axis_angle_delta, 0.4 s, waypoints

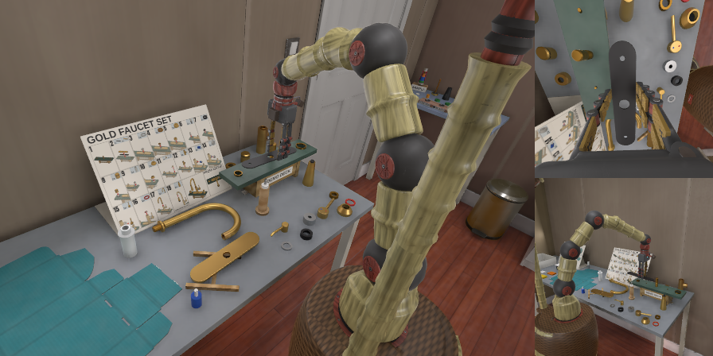R 599 -195 217, -2 3 -100, -100 -1 2, 49. Base. Camera -109 563 818, 57 -59 -57, -67 -74 9

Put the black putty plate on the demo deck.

position: 7.5 -8.5 0.6; rotation: -0.46 -0.61 0.64 2.5; gripper: 4.0
base: 0.0 0.0 0.0
